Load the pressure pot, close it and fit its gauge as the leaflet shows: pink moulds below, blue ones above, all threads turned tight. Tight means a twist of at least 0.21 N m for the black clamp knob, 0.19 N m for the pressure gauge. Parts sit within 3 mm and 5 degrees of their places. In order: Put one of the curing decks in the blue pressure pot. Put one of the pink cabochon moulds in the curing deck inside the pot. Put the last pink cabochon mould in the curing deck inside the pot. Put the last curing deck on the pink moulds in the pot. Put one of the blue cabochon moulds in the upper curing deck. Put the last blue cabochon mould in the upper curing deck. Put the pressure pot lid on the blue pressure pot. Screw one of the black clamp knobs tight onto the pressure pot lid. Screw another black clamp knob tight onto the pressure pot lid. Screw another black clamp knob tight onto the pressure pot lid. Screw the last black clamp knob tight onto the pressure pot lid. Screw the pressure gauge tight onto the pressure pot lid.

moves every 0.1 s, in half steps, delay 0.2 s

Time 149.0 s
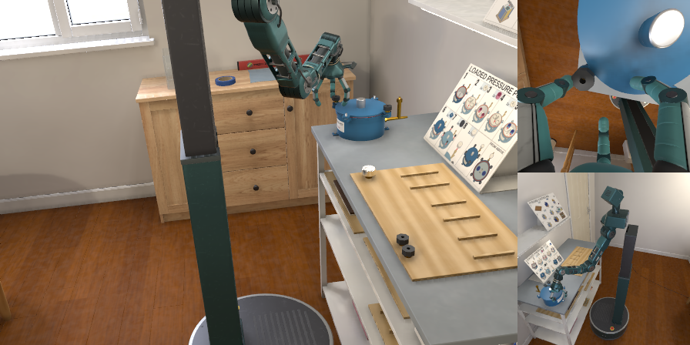C526 R559662726500600500481500402093t500441652i546527652m454526653e523621654

R504498466t500507500
R490500469t500508500
R477500477t500509500
R467500486t500509500
R457500497t500507500
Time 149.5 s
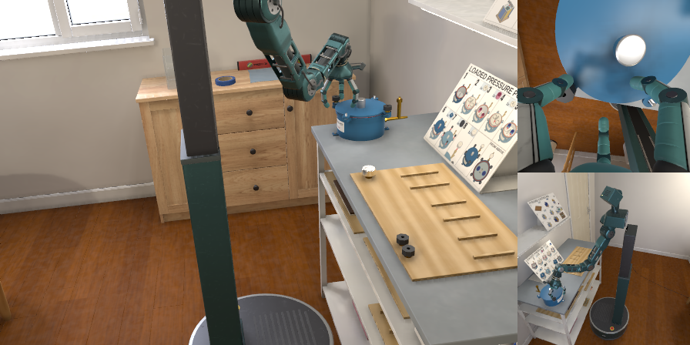C526 R565662719500600500479500402093t500441652i546527652m454526653e524623651

R451502510
R462502519t500498500
R478500528t500496501
R498500530t500495500
R512500529t500495500
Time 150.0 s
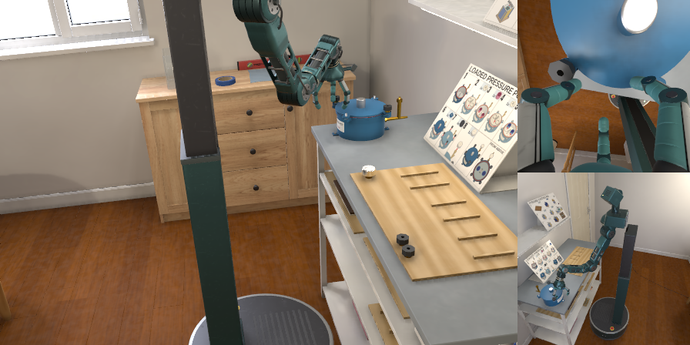C526 R556662719500600500479500402086t500452652i546527652m454526653e519625649

R523500523t500493500
R533500514t500493500
R544500502t500493500
R550500488t500497500
R538500478
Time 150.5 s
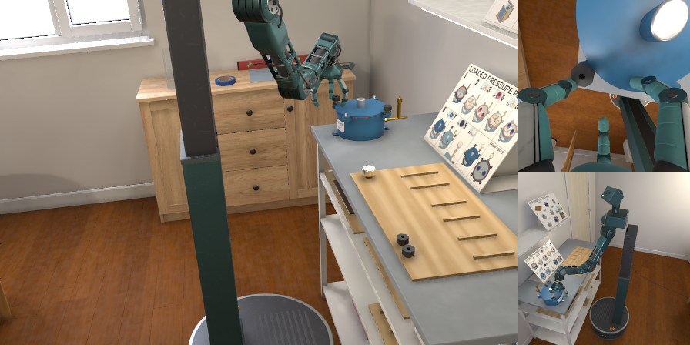C526 R557662726499600500481500402090t500446652i546527652m454526653e521622654

R522500469t500505501
R504500466t500507501
R489500467t500508501
R478502473t500510500
R465502485t500509500
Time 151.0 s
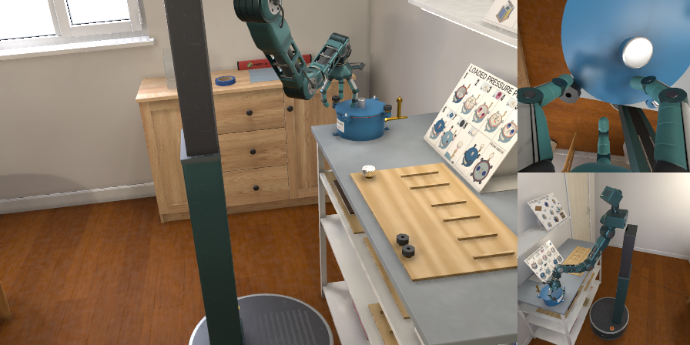C526 R565662721500600501480501402094t500440653i546527652m454526653e524622652

R456502496t500507499
R451502510
R463502521t500498500
R480502528t500495500
R499500528t500495500
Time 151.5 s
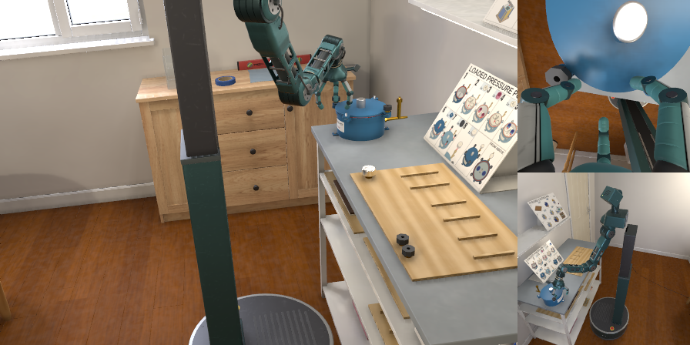C526 R559662718500600500478500402085t500454652i546527652m454526653e520625649

R512500526t500493501
R523500523t500492501
R533500514t500492501
R544500502t500493500
R549500490t500497500
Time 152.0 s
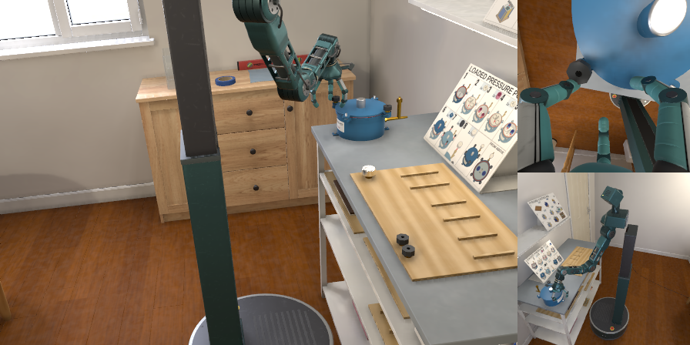C526 R556662725499600500481500402087t500450653i546527652m454526653e521622653

R540502479t500502500
R523500467t500505500
R505500464t500506500
R489500467t500508500
R477500474t500509500
